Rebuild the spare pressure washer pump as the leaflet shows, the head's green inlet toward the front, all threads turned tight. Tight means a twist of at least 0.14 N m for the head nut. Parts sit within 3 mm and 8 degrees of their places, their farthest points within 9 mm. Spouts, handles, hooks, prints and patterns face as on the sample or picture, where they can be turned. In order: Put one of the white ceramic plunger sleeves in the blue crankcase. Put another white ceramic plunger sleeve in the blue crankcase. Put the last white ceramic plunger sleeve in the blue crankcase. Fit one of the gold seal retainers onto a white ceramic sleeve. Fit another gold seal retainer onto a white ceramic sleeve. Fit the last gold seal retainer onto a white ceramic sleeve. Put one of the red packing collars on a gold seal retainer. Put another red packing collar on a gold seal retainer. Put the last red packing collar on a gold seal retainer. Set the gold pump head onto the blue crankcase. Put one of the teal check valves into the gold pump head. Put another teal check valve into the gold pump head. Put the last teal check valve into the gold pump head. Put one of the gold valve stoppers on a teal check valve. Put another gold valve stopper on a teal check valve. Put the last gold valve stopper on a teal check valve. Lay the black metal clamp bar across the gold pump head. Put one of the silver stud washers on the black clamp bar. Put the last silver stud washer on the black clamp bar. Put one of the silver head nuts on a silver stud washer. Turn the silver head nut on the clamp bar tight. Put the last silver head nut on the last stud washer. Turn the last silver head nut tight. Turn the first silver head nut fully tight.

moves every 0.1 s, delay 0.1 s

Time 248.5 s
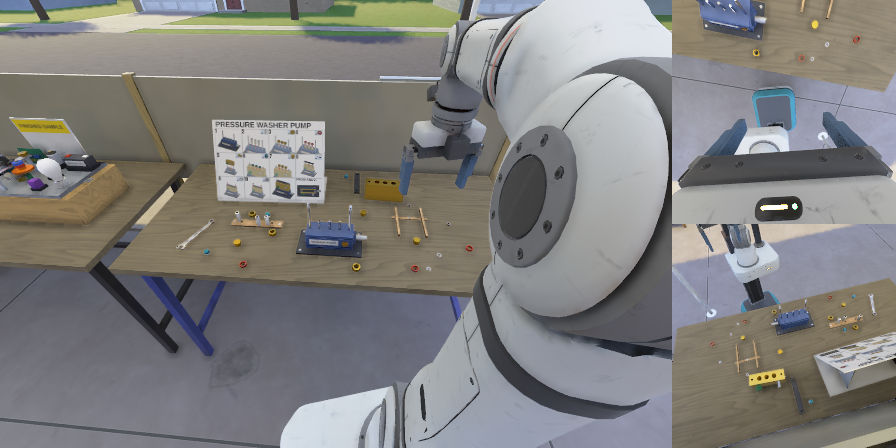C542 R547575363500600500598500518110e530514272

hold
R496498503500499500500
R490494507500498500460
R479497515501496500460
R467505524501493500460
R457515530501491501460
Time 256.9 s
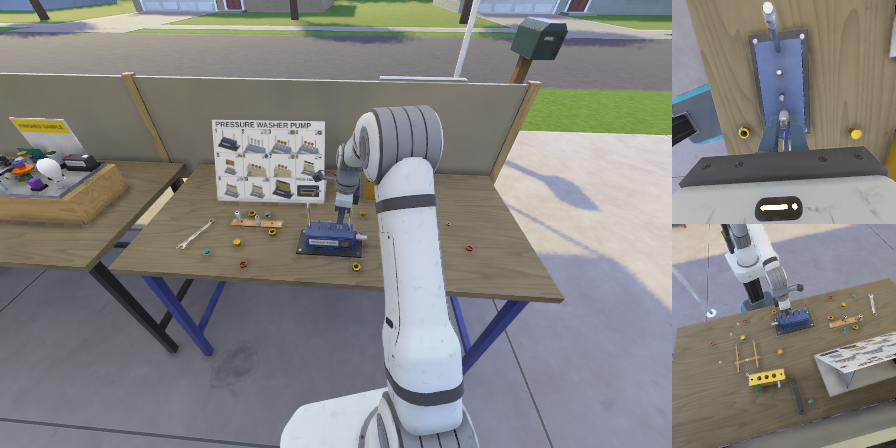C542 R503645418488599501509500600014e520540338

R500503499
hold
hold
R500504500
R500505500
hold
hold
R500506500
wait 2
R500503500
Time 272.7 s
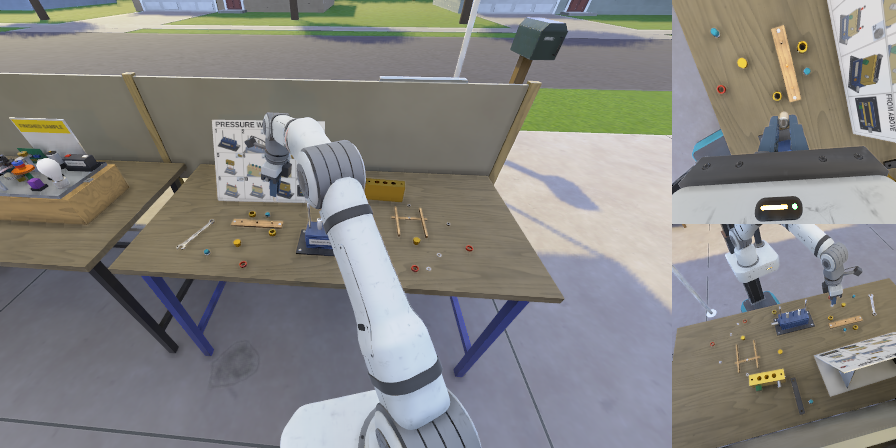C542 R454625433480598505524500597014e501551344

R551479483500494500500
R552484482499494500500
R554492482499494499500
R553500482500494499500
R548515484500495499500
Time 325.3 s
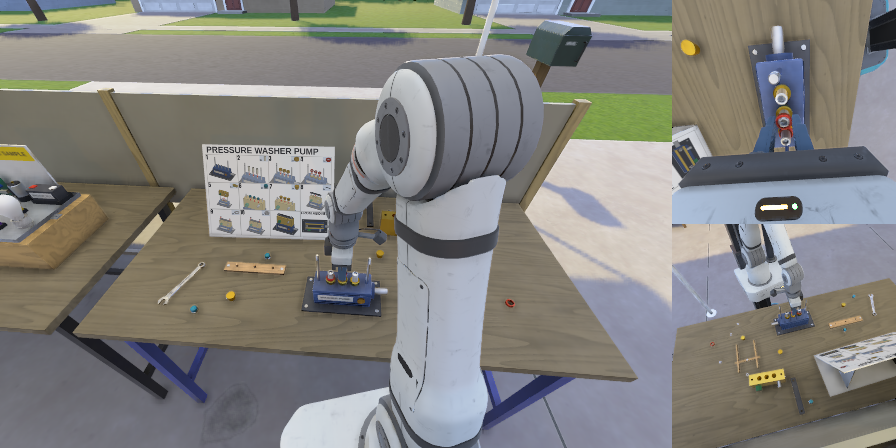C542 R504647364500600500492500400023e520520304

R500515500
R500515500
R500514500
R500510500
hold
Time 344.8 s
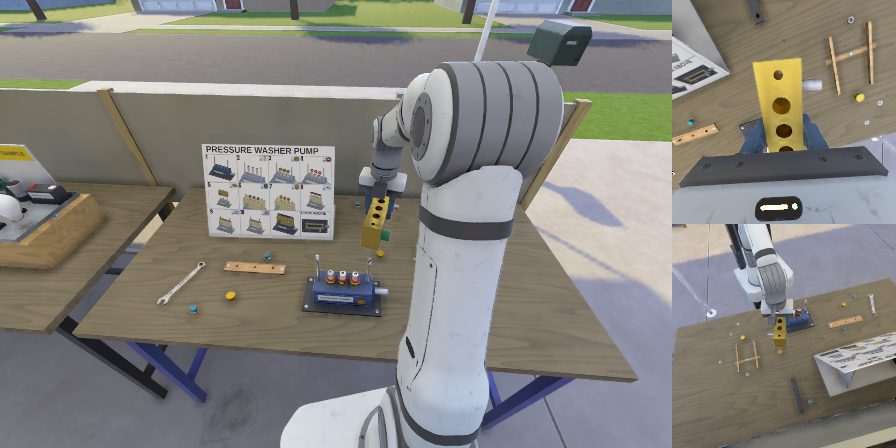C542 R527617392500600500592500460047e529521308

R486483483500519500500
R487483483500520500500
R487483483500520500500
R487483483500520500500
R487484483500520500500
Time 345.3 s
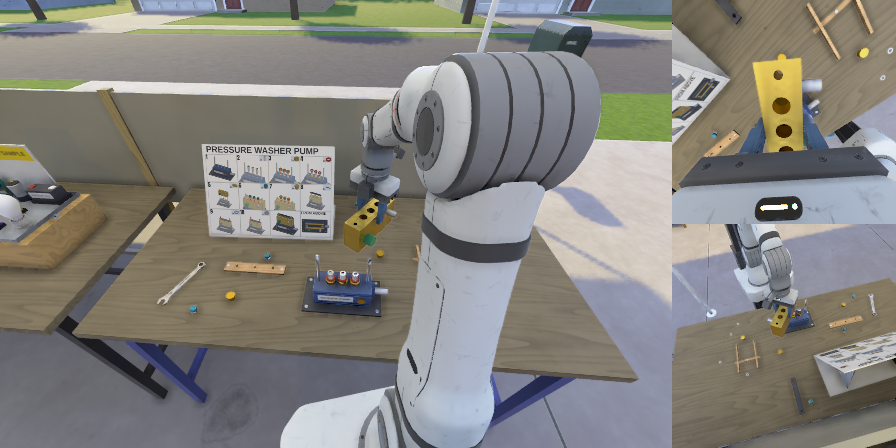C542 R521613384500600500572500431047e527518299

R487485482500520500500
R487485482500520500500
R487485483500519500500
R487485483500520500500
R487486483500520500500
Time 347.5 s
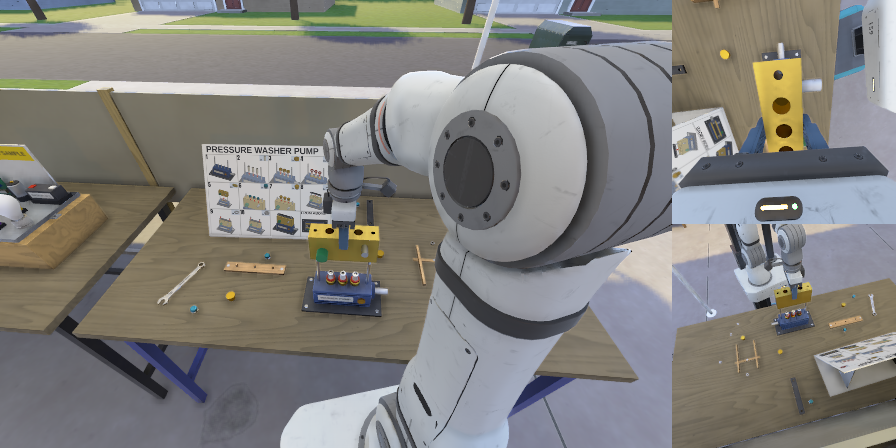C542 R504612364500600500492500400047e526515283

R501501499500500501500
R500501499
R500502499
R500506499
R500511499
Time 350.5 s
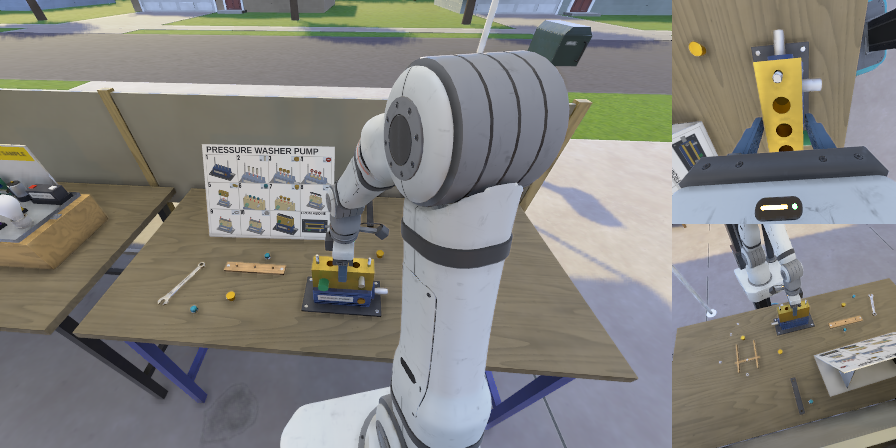C542 R504641364500600500492500400059e522519300

hold
R500490499
R499478499
R494468499
R486467499500500500475
R469473498
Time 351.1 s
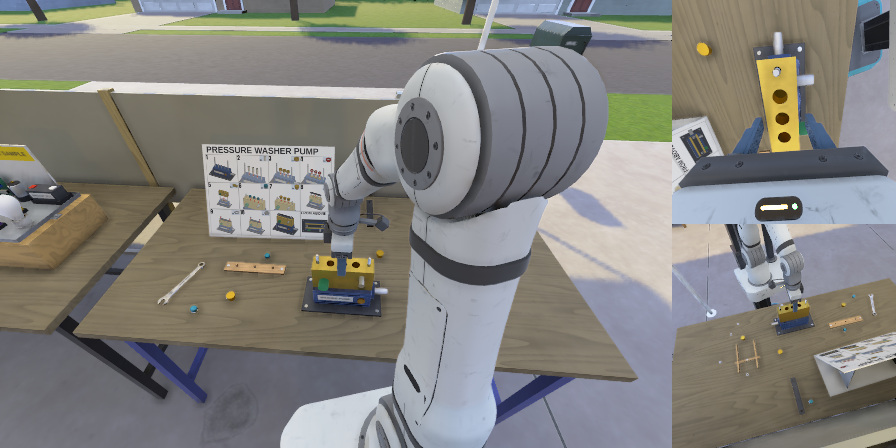C542 R502631364500600500492500400059e523517293

R454482495
R443493494
R440500494
R440506494
R440510493
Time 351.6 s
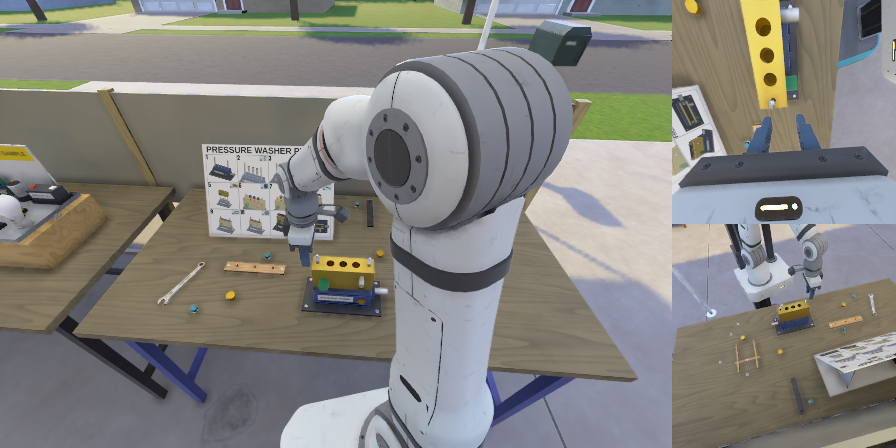C542 R476627361500600500492500400034e515518295

R441513493
R441515494
R442517494
R442519494
R443520494
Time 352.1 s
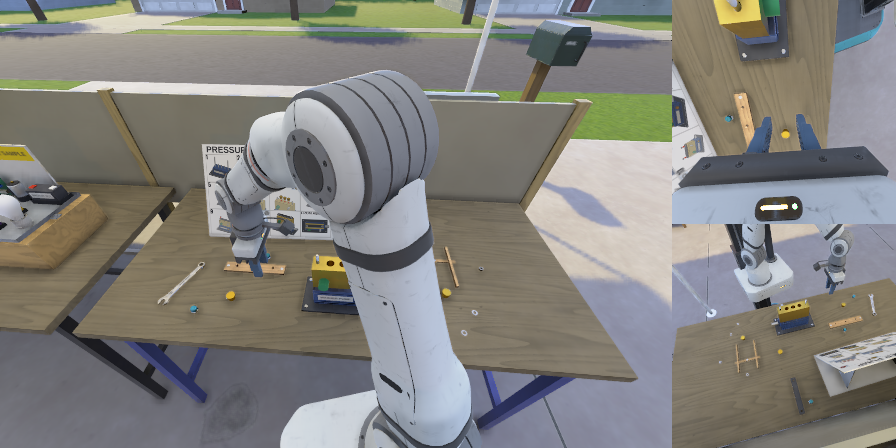C542 R447634358500600500492500400034e500524303

R443521494
R444522494
R444524494
R445526494
R446528494
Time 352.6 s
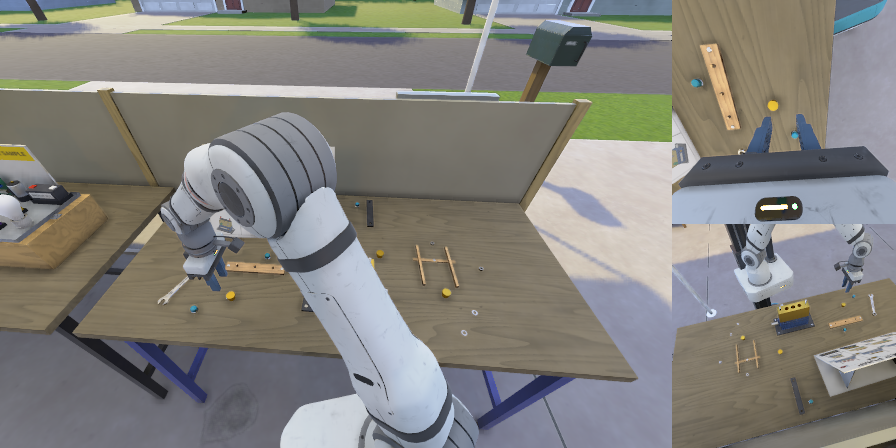C542 R419645355500600500492500400034e480536309

R449531494500500500500
R453533495
R466534497
R479533498
R492527500
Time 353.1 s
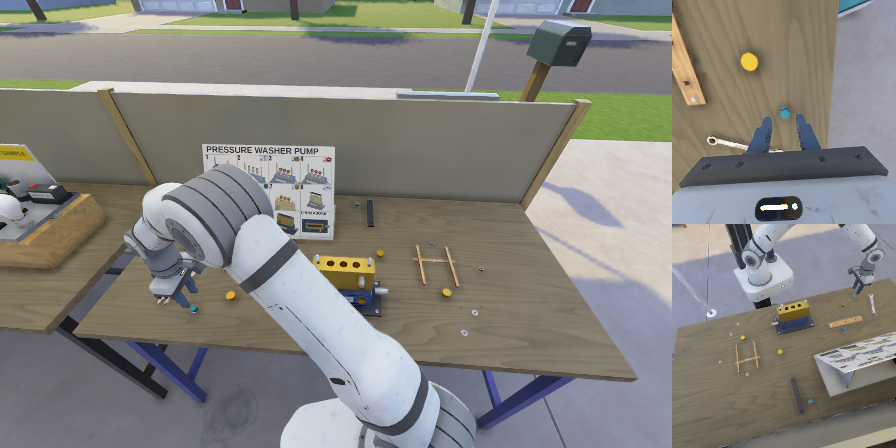C542 R399661353501600500492500400034e464551313

R497521500
R500511500
hold
R501500500
hold
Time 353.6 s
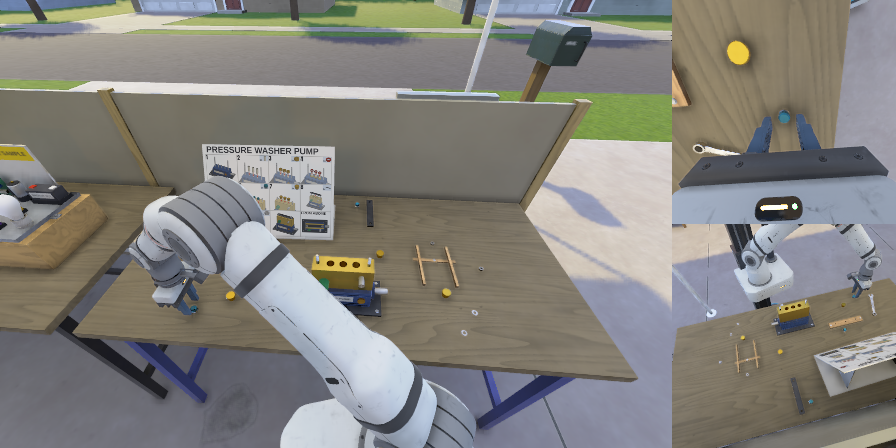C542 R398667353500600500492500400034e462554314

hold
R500500500
R500501500
R500505499
R501510499500500500477
R501509499
R500505500
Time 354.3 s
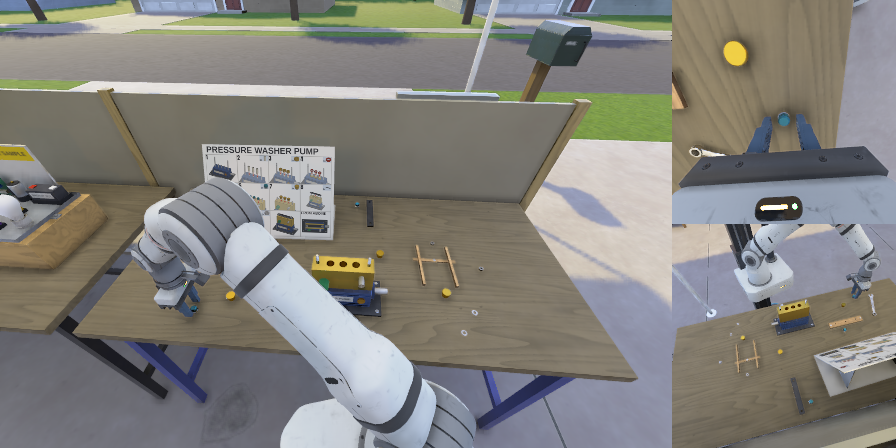C542 R398670353500600500492500400032e461555314

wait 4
R500499500500500500494
hold
hold
hold
R503490500
R507479501
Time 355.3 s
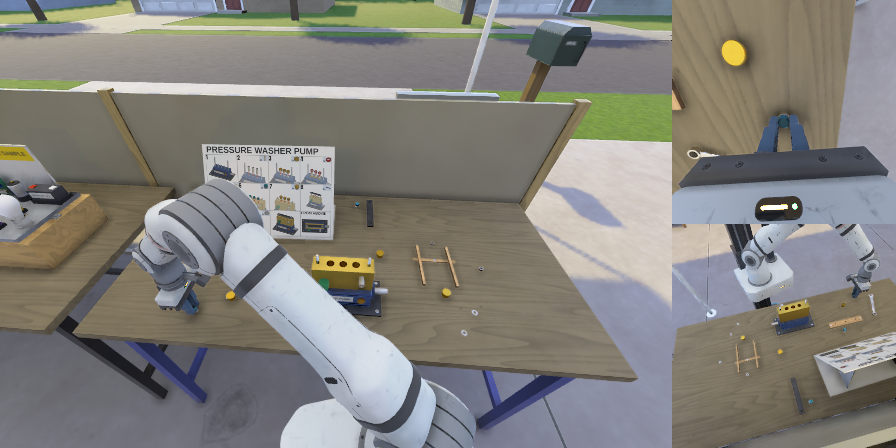C542 R398670353500600500492500400015e461555314

R519466503
R532462504
R543460506500501500500
R547462506
R549465507
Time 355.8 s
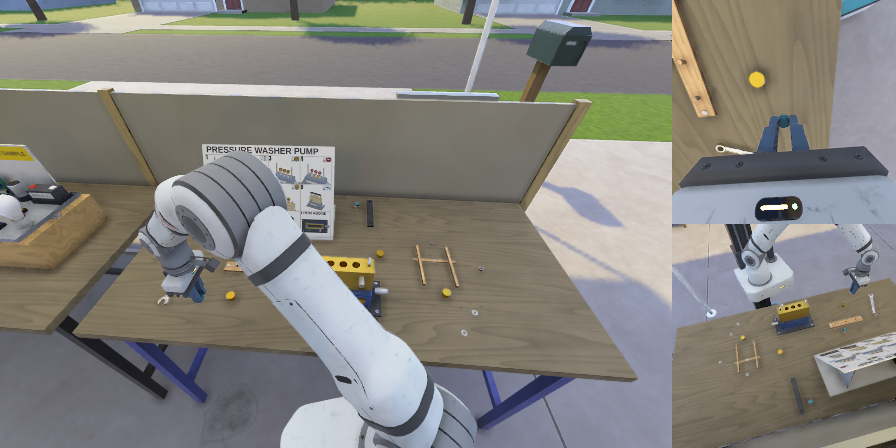C542 R412653355499600500491500400015e476539311

R551467506
R552468506
R553470507500501499500
R553472507
R554473507
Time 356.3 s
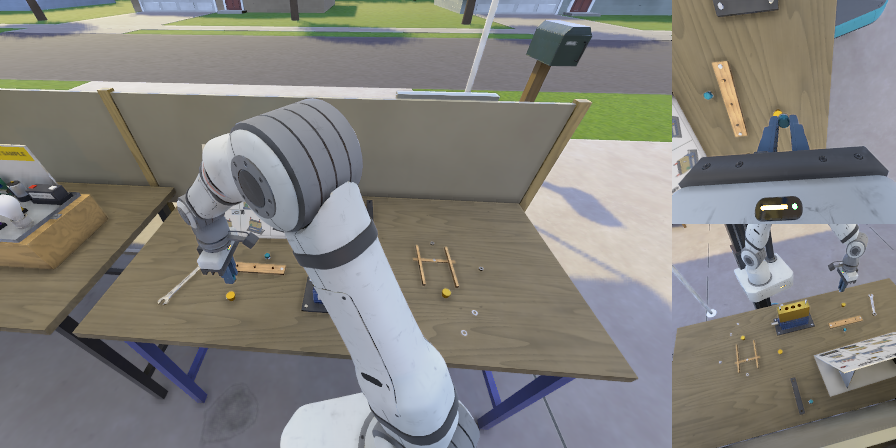C542 R435638357499600500491500400015e492528306

R555473507
R556475508
R556477508500501500500
R557480507
R558482507500501499500
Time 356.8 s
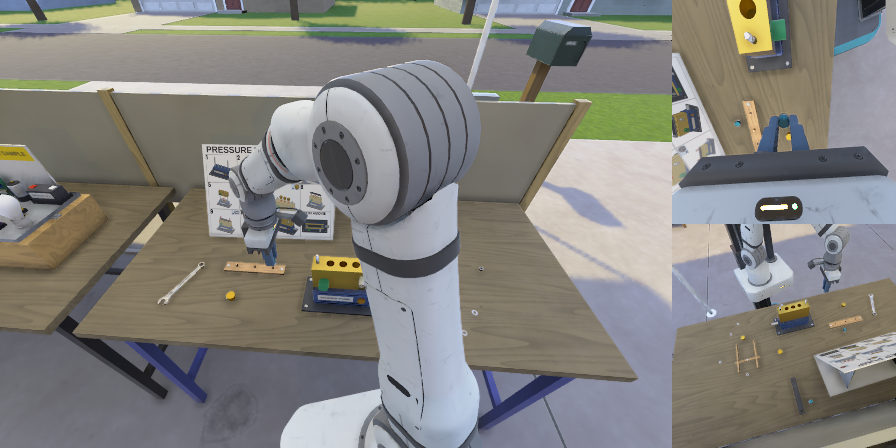C542 R465625361499600500490500401015e513518295

R558486508
R556494508
R552504507
R537517505
R522526504
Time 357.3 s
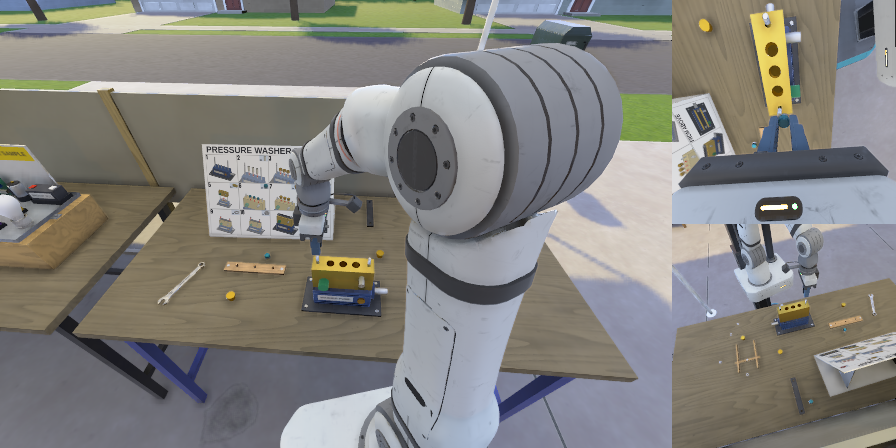C542 R492622364500600500489500401015e522516291

R508527502
R502521501500501500500
R500512500
hold
hold
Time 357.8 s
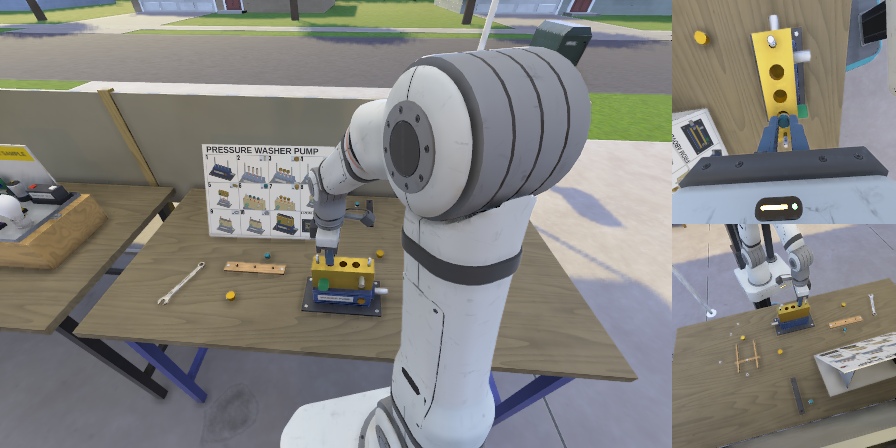C542 R496632365500600500488500401015e521518296

hold
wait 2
R500500500500499500500
R501500500500498500500
R501502500
R500505500
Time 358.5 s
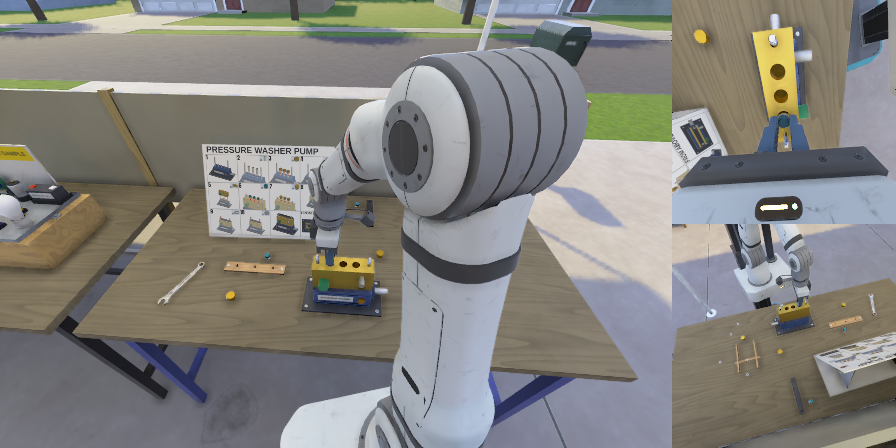C542 R496632365500600500490500401015e521518296

R500508500
R500509500
R500508499
R500507499
R500506500
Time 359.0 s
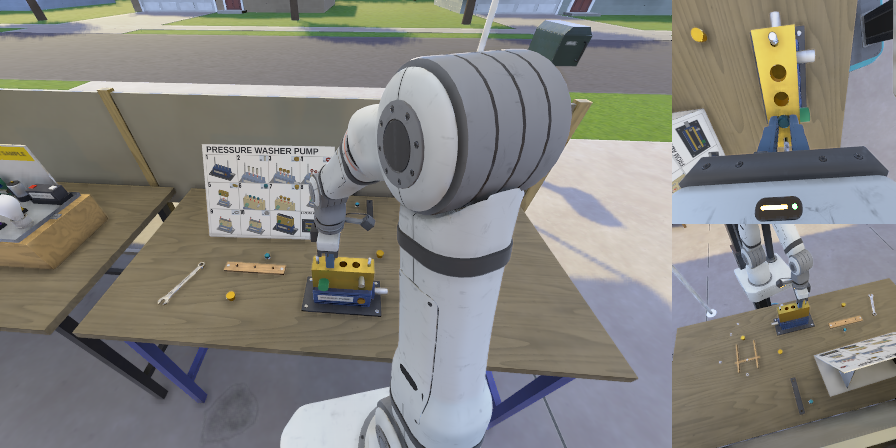C542 R496635365500600500490500401015e520518298

R500507500
R500508500
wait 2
R500503500
R500499500
R500498500
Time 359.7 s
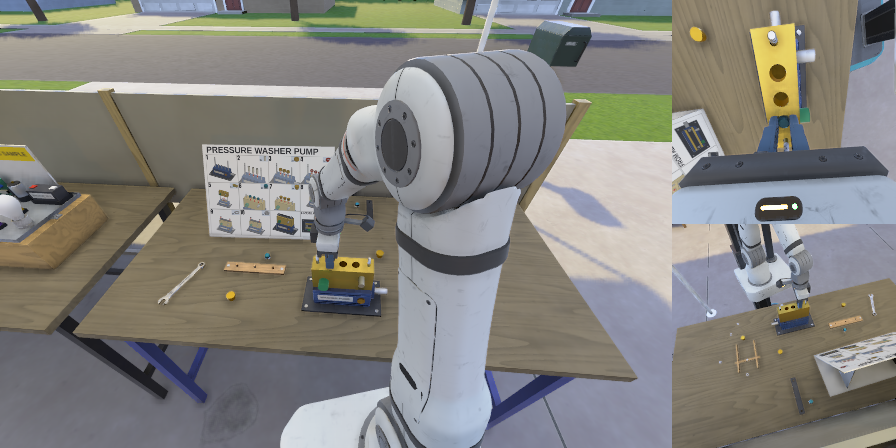C542 R496635365500600500490500401015e520518298

hold
hold
R500499500
hold
hold
hold
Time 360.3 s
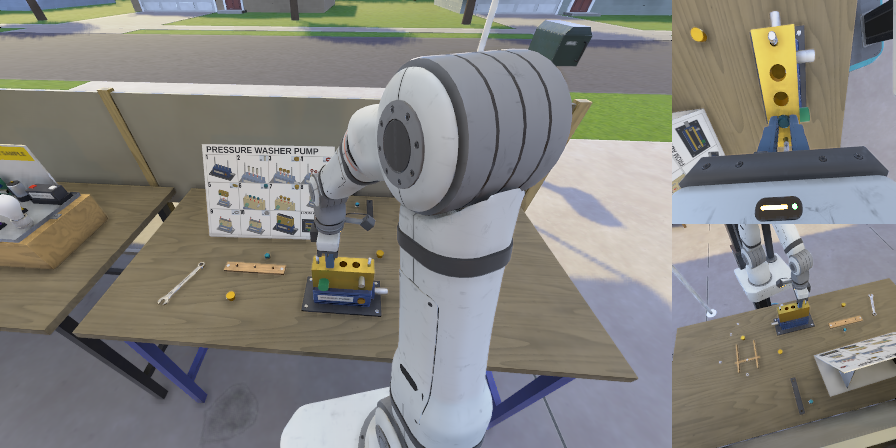C542 R496634365500600500490500401015e520518297

R500494500
R500487500500499500500
R500484500500495500500
R500486500500490500500
R500485501500486500500
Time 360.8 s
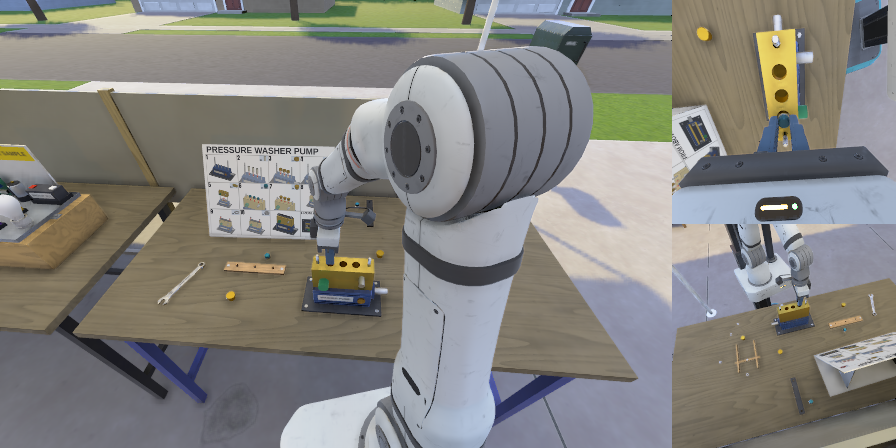C542 R496629365500600500497500400016e521517294

R500483500500483500500
R500481500500481500500
R500481500500482500500
R500483500500484500500
R500488500499487500500
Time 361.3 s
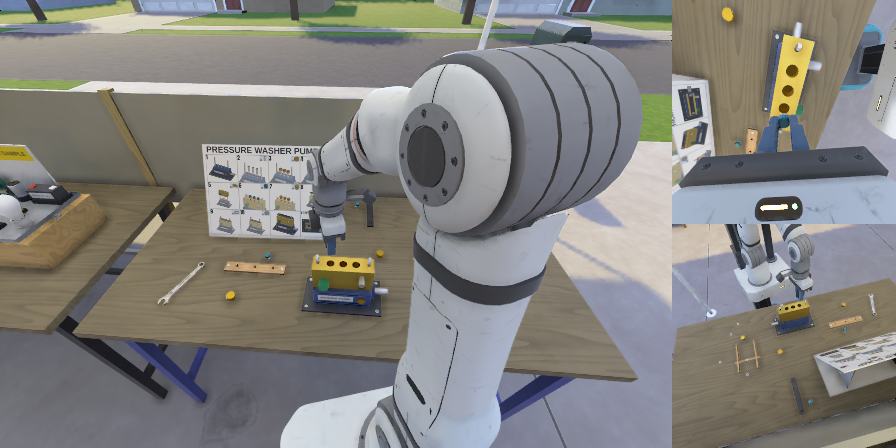C542 R496621365500600500526500403016e523516290

R500497500499489500500
R500506501500490500500
R500514500500488500500
R500518500500485500500
R500520500500483500500
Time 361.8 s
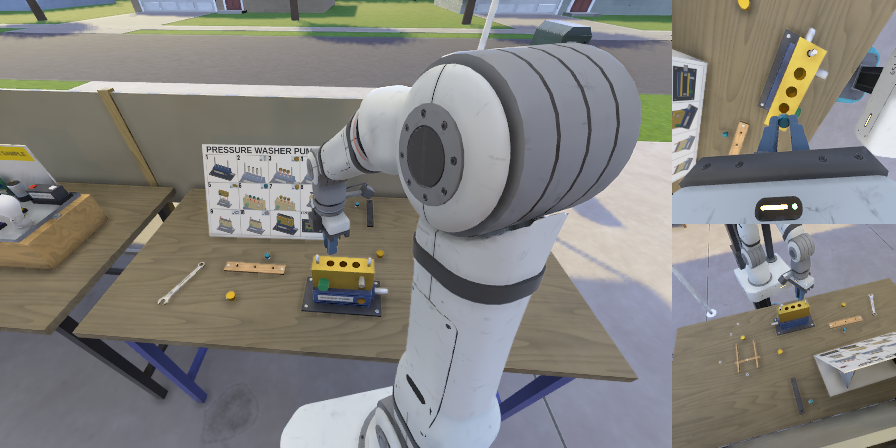C542 R496624365500600499546500411016e522516292

R500520500500484500500
R500515499501487500500
R500511499500490500500
R500506500
hold
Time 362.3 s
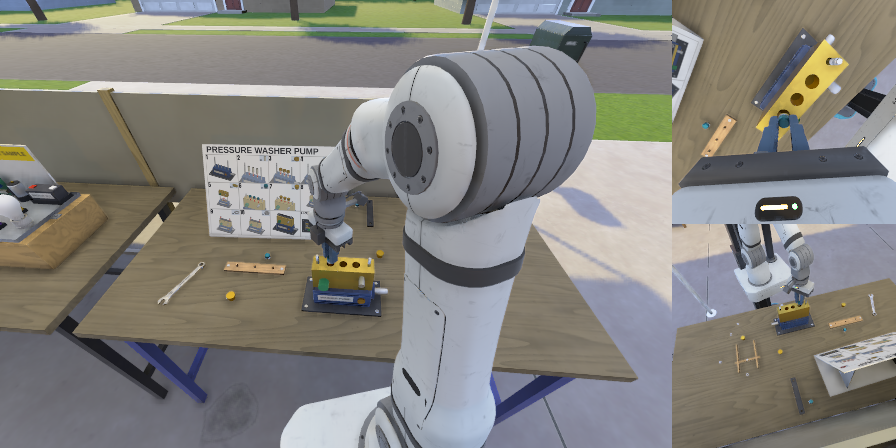C542 R496631365500600500563500422016e521517295

hold
hold
R500501500
R500504501
R500506500
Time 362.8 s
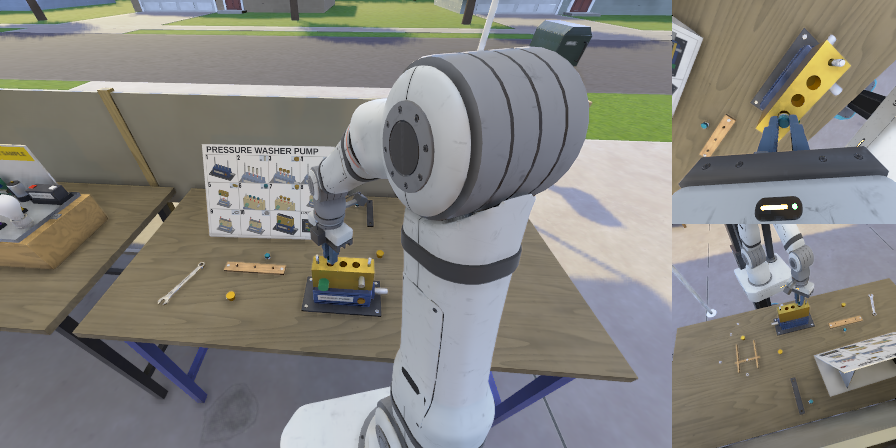C542 R496631365500600500563500422016e521518296

R500507500
R500507500
R500508500
R500509500
R500510500
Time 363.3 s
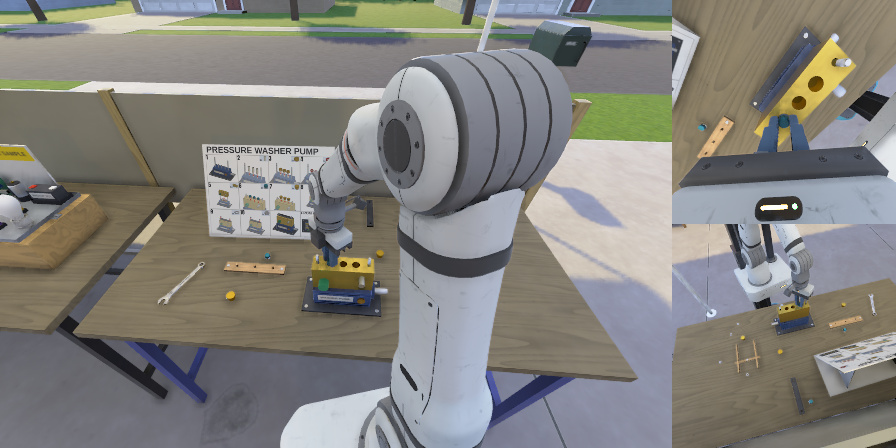C542 R496635365500600500563500422016e520518298

R500509500
R500509500
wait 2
R500504500
R500499500
R500498500
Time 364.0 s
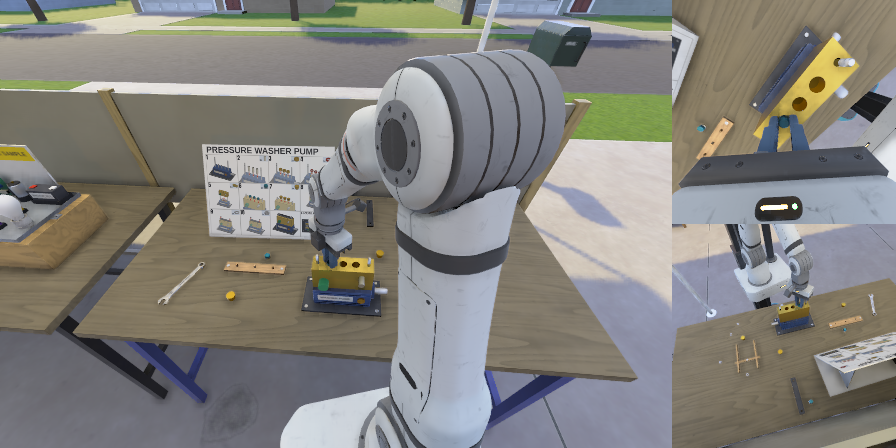C542 R496635365500600500563500422016e520518298

hold
hold
hold
R500500500501500500510
hold
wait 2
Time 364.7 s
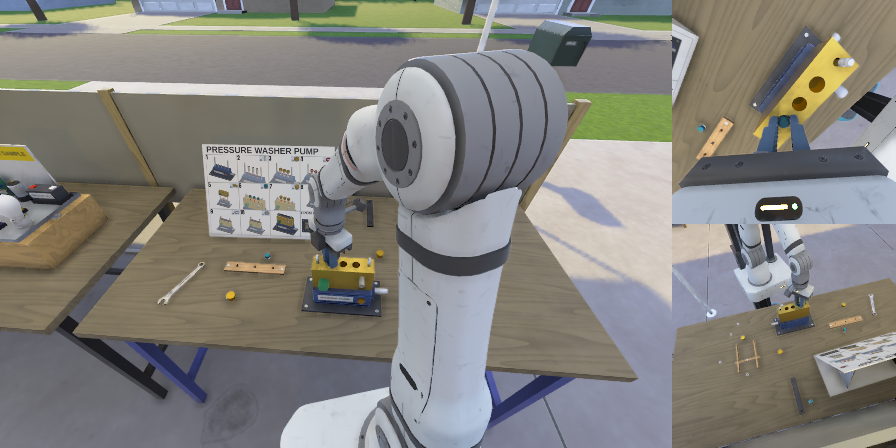C542 R496635365500600500563500422025e520518298

R501500500
hold
hold
hold
R499490500
R497480502500499500500
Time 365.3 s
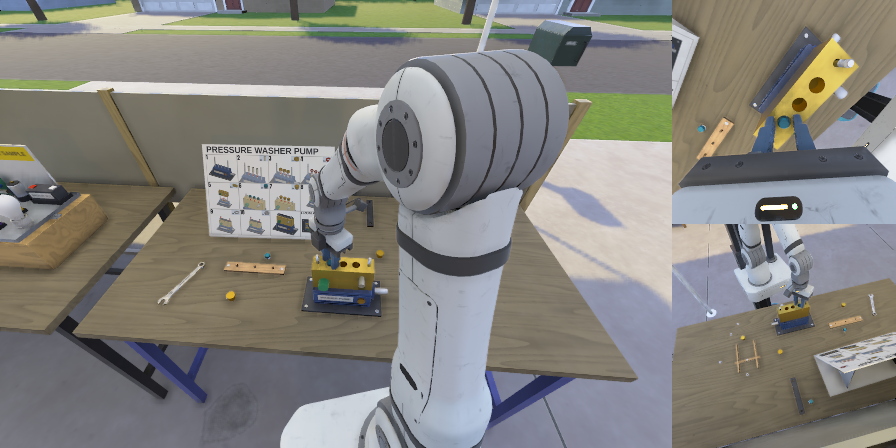C542 R496635365500600500563500422026e520518297

R490472507500497500500
R481474513500494500509
R468483522500491500500
R458495528500488500500
R454507531499487500500
